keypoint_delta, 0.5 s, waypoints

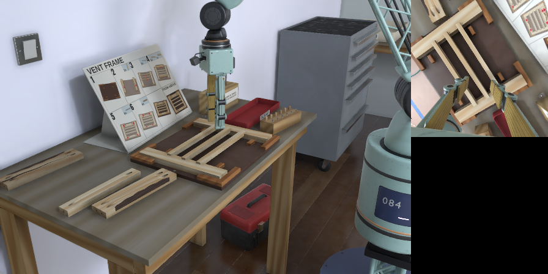R 30 534 1365, 0 100 -5, -28 5 96, 70. Camera 627, 0 40 91, 100 1 0

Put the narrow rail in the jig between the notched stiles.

R356490360510501529489498474
